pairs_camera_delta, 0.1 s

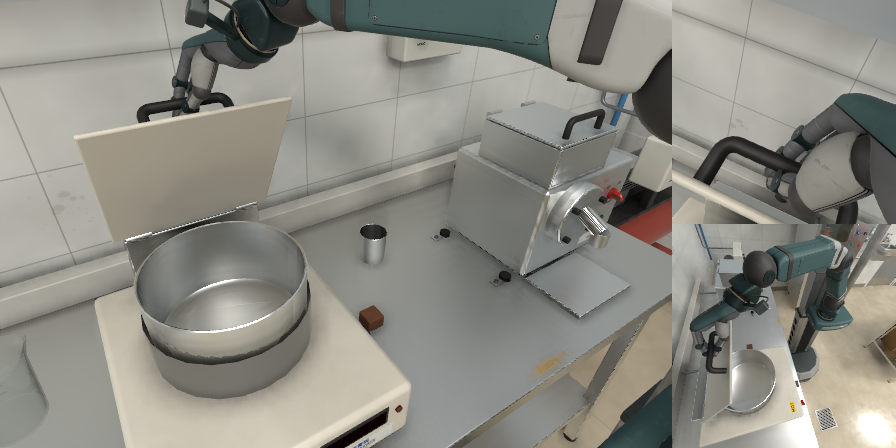R -200 -144 578, -45 79 41, -51 -61 61, 0, tips 16 48 121, 21 54 124, 4 42 120. Camera 713, 1 -82 -57

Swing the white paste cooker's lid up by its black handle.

position x=-15 y=-26 z=+10 rotation rx=+0.4 ry=+0.6 rz=-1.1 thumb thumb_x=+5 thumb_y=+31 thumb_z=-20 index index_x=-2 index_y=-26 index_z=-15 middle middle_x=+1 middle_y=-4 middle_z=-2
